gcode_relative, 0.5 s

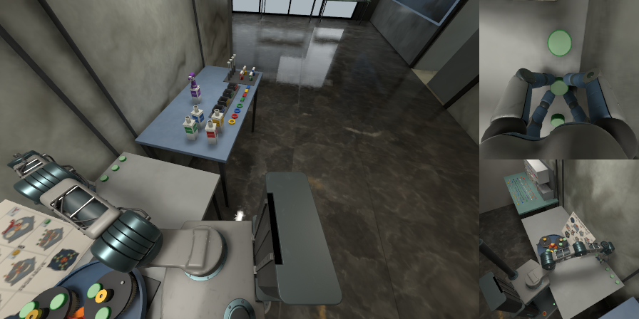R 695 -260 18, 0 0 -100, 50 -87 0, 30, tips 0 -24 157, 24 0 157, 0 25 157, -25 0 157. Base. Head -90 52. Camera -60 88 744, 0 -62 -79, -100 0 0

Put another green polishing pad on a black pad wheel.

G91 G1 X-9.2 Y1.0 Z26.6 A-0.1 B0.3 C1.0 S14.7
